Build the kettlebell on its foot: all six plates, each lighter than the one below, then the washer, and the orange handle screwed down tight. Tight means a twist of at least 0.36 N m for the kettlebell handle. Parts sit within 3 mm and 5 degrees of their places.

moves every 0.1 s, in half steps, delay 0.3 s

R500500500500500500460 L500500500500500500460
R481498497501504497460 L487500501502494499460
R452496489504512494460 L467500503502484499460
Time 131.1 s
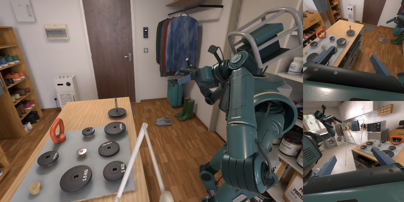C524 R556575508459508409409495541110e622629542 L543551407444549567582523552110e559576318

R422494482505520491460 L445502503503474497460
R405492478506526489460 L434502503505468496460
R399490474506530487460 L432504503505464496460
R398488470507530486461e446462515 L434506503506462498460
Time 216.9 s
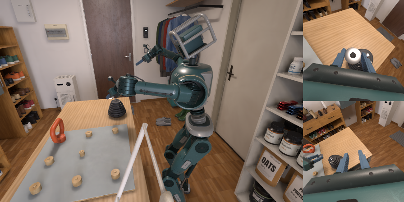C524 R467567577419557510512500599030e562563621 L425611514439564546560500580047e475557419

L506528526
L503532512
L501532504
L502528499
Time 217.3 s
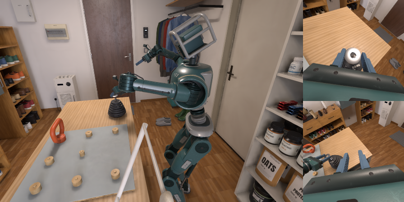C524 R467567577419557510512500599030e562563621 L428615525439564546560500580047e473560428

L501528497
L501528497
L499528498
L499516498
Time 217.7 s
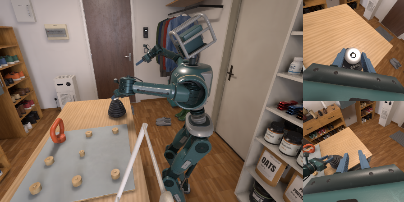C524 R467567577419557510512500599030e562563621 L428620526439564546560500580047e473563429

hold
L501506497
hold
L501506497499500498521
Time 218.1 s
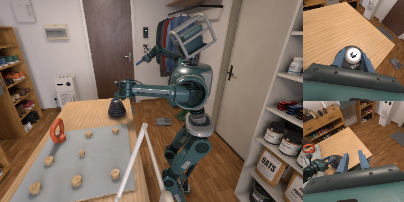C524 R467567577419557510512500599030e562563621 L428624526438563546560500580047e473567430

hold
hold
hold
hold
hold
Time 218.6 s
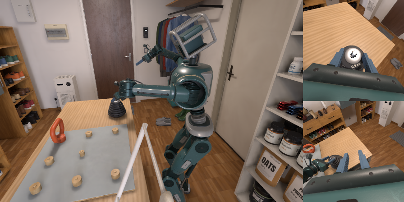C524 R467567577419557510512500599030e562563621 L428624526438563546560500580065e473567429

L518494486e502486488
L536480473499500498492e504474468
L546454464e508462456
L548440464e512454459
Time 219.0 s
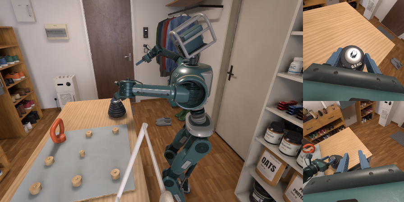C524 R467567577419557510512500599030e562563621 L429624526438564546560500580068e473567429

L538440472
L526452483
L512472493
hold
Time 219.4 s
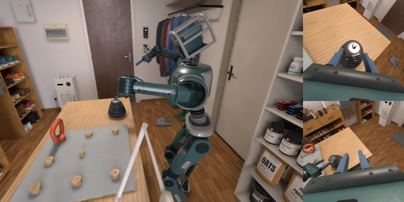C524 R467567577419557510512500599030e562563621 L439614518438564546560500580060e475558420

hold
hold
hold
L500500500
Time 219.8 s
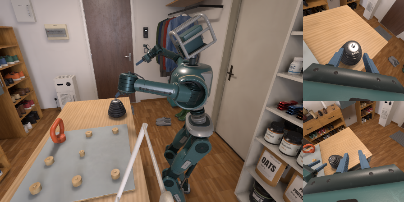C524 R467567577419557510512500599030e562563621 L440610517439564546560500580060e475555419

B500500495
B501501485
B502502473
B502503462
B503503452
B503504443
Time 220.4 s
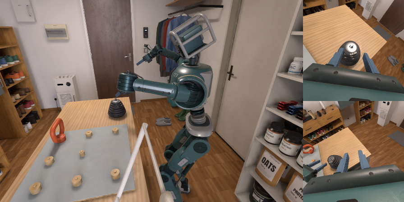C524 R470567581419557513516500599030e567563621 L441610521441564548563500578060e472555422

B504504436
B504504429
B505505424
B505505420
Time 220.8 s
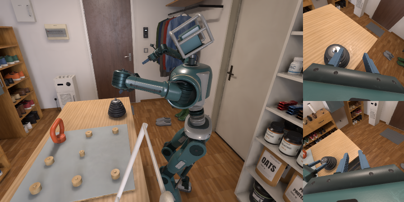C524 R485567594422557526532500595030e586563619 L447610540449564557575500567060e462555437

B505505418
B505505417
B505505418
B505505421
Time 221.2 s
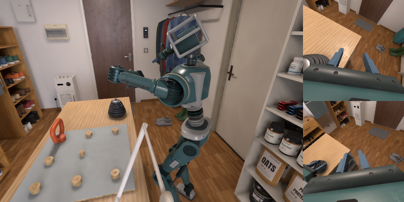C524 R509567609430557543552500585030e614563610 L460610565463564567588500548060e451555461

B505505424
B504505430
B504504438
B503503447
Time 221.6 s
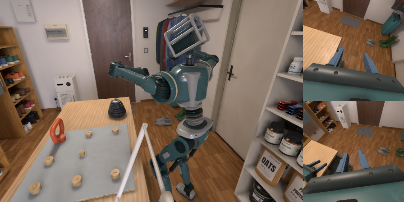C524 R537567618442557558570500571030e639563595 L479610586480564574596500526060e446555487

B503503455
B502502466
B501502477
B500501488
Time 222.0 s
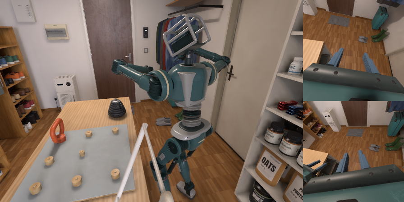C524 R557567620452557566581500559030e654563581 L494610599492564576599500511060e447555506

hold
hold
hold
hold
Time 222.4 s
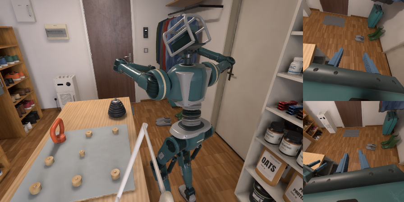C524 R563567620455557569584500555030e657563576 L499610601495564577600500506060e447555511

L496500495
L479500474496500500500
L456502449491498499500
L436502426488498498500e455486425
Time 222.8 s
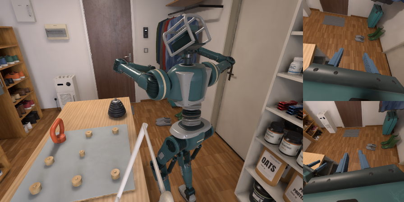C524 R562567620455557568584500555030e657563577 L499610601495564576600500506060e447555510

L427502415488498498500e453484409
L426502411486498497500e456486401
L423502410486496497500e460492393
L423502410486498497500e466500389
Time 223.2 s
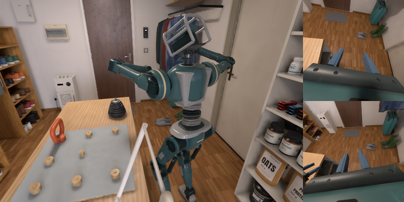C524 R562567620455557568583500555030e657563577 L487611587495569572600500507060e438553496

L423504410484498498500e474504387
L423502410484498498500e483510386
L423502410485496500500e489516386
L422502408487496499500e497526385
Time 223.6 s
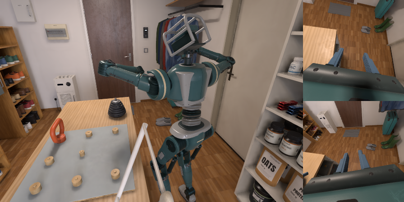C524 R562567620455557568583500555030e657563577 L473611571495575565600499509060e432552479

L421502409486498497500e506534390
L421504409484498498500e512538394
L421504409484498498500
L422502408485498500500
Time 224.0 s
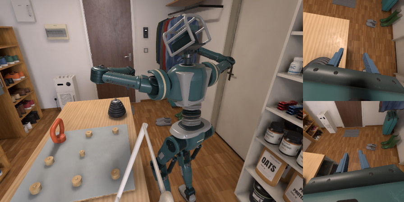C524 R562567620455557568583500555030e657563577 L455611550495582557599498511060e430558449

L422502408485496500500
L422502408484496498500
L420502407484498498500
L421502409485498500500
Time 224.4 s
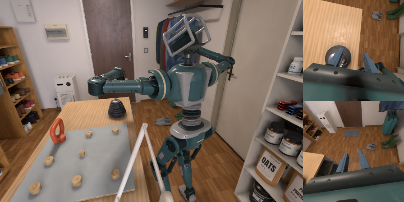C524 R562567620455557568583500555030e657563577 L439612532495588548599498513060e434568430

L422502408485496500500
L422502406484496498500
L420502407484498498500e520526475
L420502407484498498500e515524483
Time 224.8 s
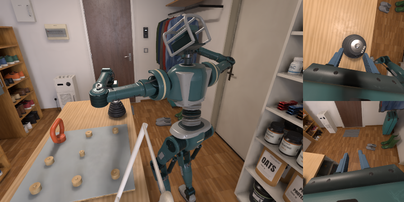C524 R562567620455557568583500555030e657563577 L423612513495592539599499515060e440576419

L422500406485496500500
L422500406485496500500
L422502408484498498500
L420502407484498498500
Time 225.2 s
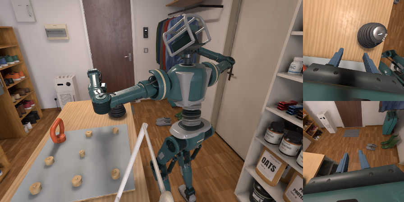C524 R562567620455557569583500555030e657563577 L406612494496596529599498517060e444581415

L422502406484496498500
L422500406485496500500
L422498406485498500500e486490519
L420500407485498500500
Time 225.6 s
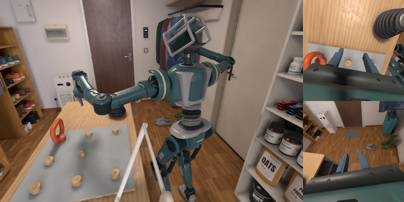C524 R562567620455557568583500555030e657563577 L390613475498598519598498519060e444580414

L420500407483496500500
L422502408483496500500
L426506411485498500500
L438514426487498499500
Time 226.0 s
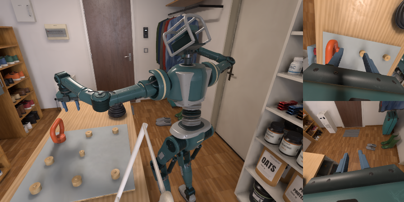C524 R562567620455557568583500555030e657563577 L376613459499599511598499520060e441578417

L454520443489498500500
L473514470
L489504489
hold
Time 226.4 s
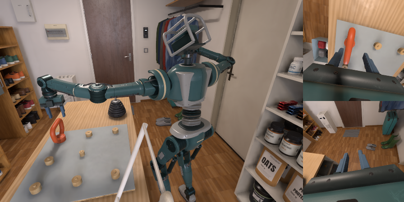C524 R562567620455557569584500555030e657563577 L362615442501600502597499522060e436571426

hold
L498516501498500501500
L500534500
L499544498
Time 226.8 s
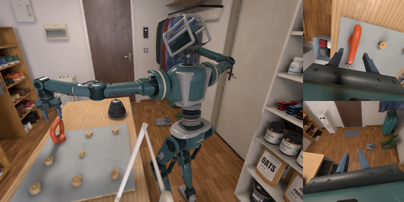C524 R562567620455557569584500555030e657563577 L360617440500600500597500523060e434569429

L499544498
L500542500
L502536499498498501500
L500522500
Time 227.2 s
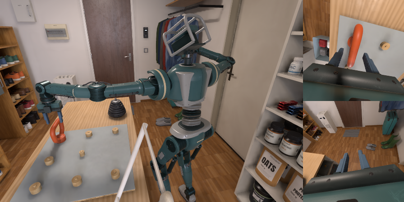C524 R562567620455557569584500555030e657563577 L360625440500600500597500522060e434571429

hold
L500500500
L500498500500500500460
L499500498500500500460
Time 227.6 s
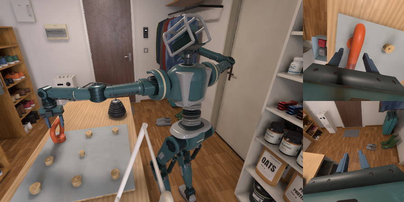C524 R562567620455557569584500555030e657563577 L360630440500600499597501523060e435572429

L500500500500500500460
L500500500500500500461
hold
hold
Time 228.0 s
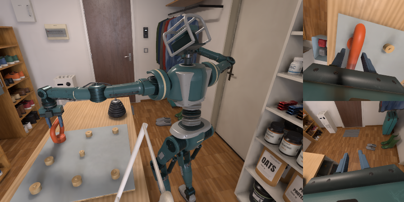C524 R562567620455557569584500555030e657563577 L360630440500600499597501523040e435572429

hold
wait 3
L500482500
L501462502
L506450509
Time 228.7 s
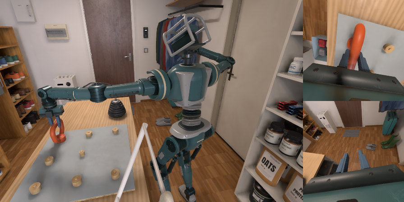C524 R562567620455557569584500555030e657563577 L360630440500600499597501523025e435572429

L514446518
L527452536
L542458556503502501500
L556462570
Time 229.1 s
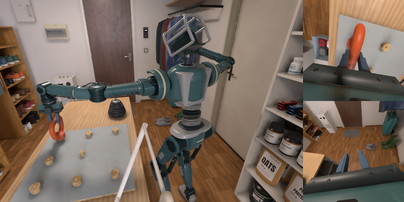C524 R562567620455557569584500555030e657563577 L361622441500600498597501523025e435571427

L562460579502500499500
L565458582
L565458582
L565458582
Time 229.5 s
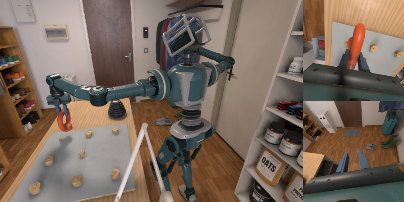C524 R562567620455557569584500555030e657563577 L372614454499600499597501523025e439574421

L565458582
L565458582
L565458582
L565458582
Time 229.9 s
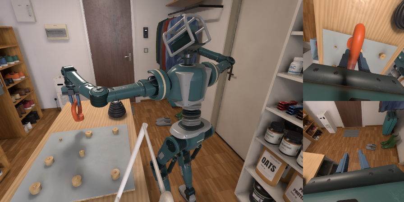C524 R562567620455557569584500555030e657563577 L385606470499600499597501523025e439573421

Re499500498 L563456582e485470532
L563458582e484464536
L563456582
L564458580
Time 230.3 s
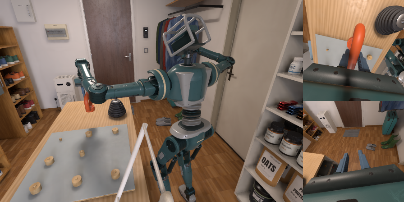C524 R562567620455557569584500555030e657563577 L399598487499600499597501523025e436569427

L563458578
L555464567
L542472552
L524484529
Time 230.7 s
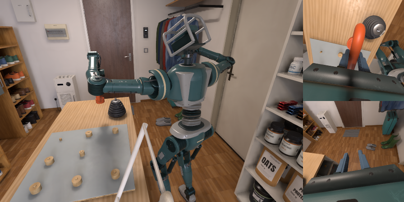C524 R562567620455557569584500555030e657563577 L412590503499600499597501523025e433561436

L508492510
hold
hold
L519498525
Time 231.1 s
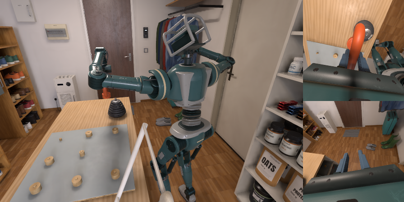C524 R562567620455557569584500555030e657563577 L418587510499600499597501523025e432558441

L539502549e497474531
L551504564
L549508562
L537520545
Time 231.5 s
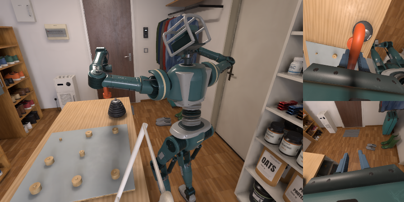C524 R562567620455557569584500555030e657563577 L421587514499600499597501523025e431556444

L524530527
L509530512
L504524505
L502522499
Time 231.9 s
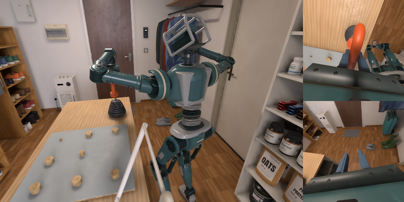C524 R562567620455557568584500555030e657563577 L429592524499600499597501523025e431553451

L502520499
L499520498
L499518498
L501516497499500498500
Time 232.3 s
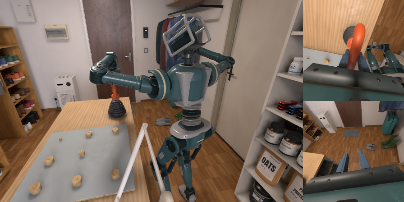C524 R562567620455557568584500555030e657563577 L429598525499600499597501523025e430555451

hold
hold
hold
L500516500499508498500
L500516500499544498500
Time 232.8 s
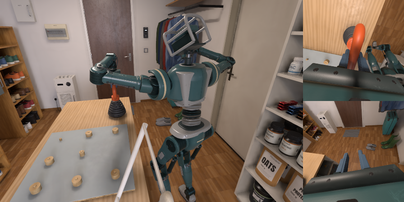C524 R563567620455557569584500555030e657563577 L429598525499600500597502523025e430555451

L500516500499584498500
L500516500499608498500e499508496
L500516500499612498500e500504494
L500516500499612498500e500506494
L500516500499612498500e499508496
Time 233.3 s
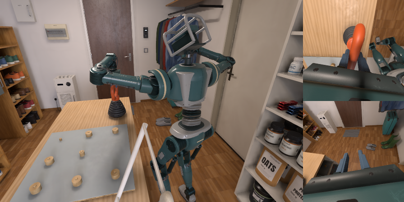C524 R563567620455557569584500555030e657563577 L429598525498600500600502494025e430556451

L500516500499612498500e499510496
L500516500499612498500e499510496
L502516499499612498500e499510496
L502516499500612500500e499508496
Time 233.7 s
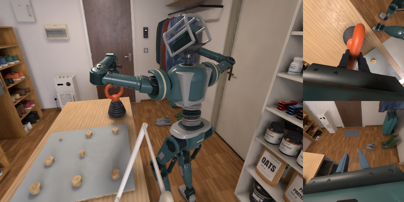C524 R563567620455557569584500555030e657563577 L429598525499600500557501418025e430557451

L502516499502612499500e499510496
L502514499501612497500e499510496
L502514499499612498500e499506498
L502512499500604500500
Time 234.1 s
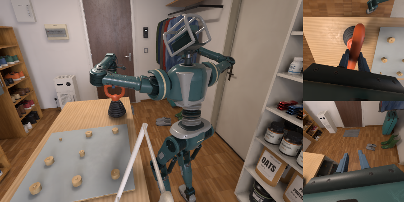C524 R563567620455557569584500555030e657563577 L429598525499600501481501402025e430558450

L502502499500566500500
L501490497500528500500
L501488497
hold
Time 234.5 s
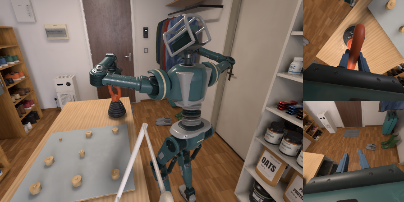C524 R563567620455557569584500555030e657563577 L429598525500600501419501441025e429558451

hold
hold
L502492499500500500517
hold
hold
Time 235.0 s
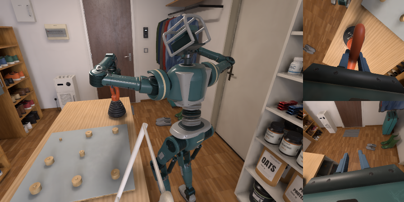C524 R562567620455557568584500555030e657563577 L429598525500600501416501445025e429559450

hold
L498498501
L499474498
L500450500500500500460
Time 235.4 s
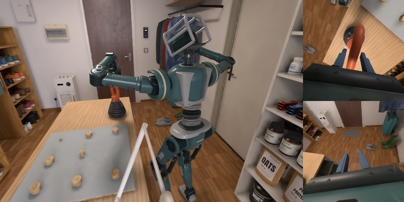C524 R563567620455557569584500555030e657563577 L430597525500600501416501445042e429558450

L510450504499500498460
L525462509499500498461
L540480514
L547496516
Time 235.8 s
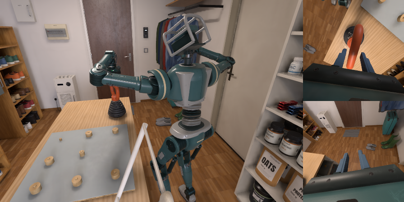C524 R562567620455557569584500555030e657563577 L429591525500600501416501445034e430556452

L540516514
L530534510500500500500e500500504
L515546505
L505544502
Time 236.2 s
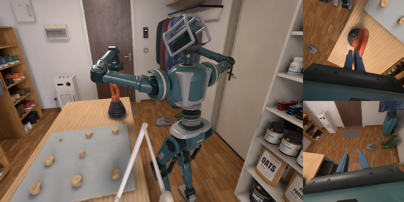C524 R563567620455557569584500555030e657563577 L438587528500600501416501445000e430554455

L500528500
L500510500
hold
hold
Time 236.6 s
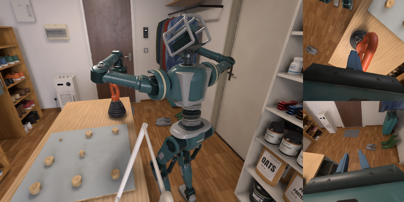C524 R562567620455557569584500555030e657563577 L440596529500600501416501445000e429556455

L501500482500484500500
L502500462500468500500
L490500442500460500500
L471500434500460500500
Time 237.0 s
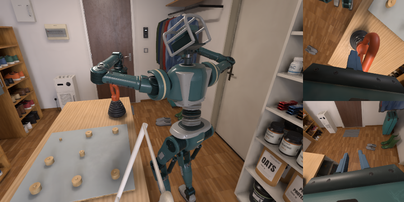C524 R562567620455557568584500555030e657563577 L441597528500600501419501442000e429556454

L438500443500460500500
L411502460497460499500
L403502504498460501500e498494512
L414502549498460501500e491476553
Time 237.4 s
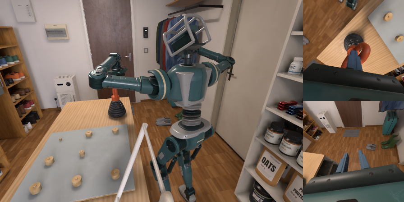C524 R563567620455557568583500555030e657563577 L435597516500600502438501421000e431561442

L451502587499460503500e488468584
L494502599498460501500e491472592
L546502587501460502500e498472576
L580502561501460502500e501480547
